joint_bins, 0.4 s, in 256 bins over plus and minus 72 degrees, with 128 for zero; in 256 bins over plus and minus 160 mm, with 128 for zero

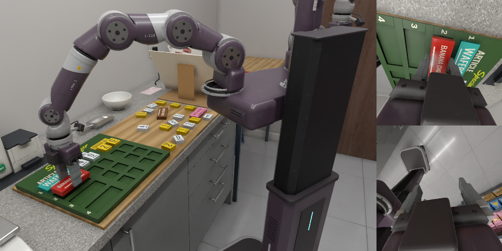R joints 82 -10 19 127 0 45 -82, 95 -430 1223, 0 0 -100, 0 -100 0, 94. L joints 75 60 15 68 1 37 45, 185 663 971, 1 -1 -100, 86 51 0, 45. Torso joints 883. Base. Camera -610 730 1493, 76 -47 -44, -53 -85 -2

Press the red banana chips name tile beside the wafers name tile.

128 128 128 128 128 128 128 255 128 131 128 126 128 126 128 95 128 128 128 128
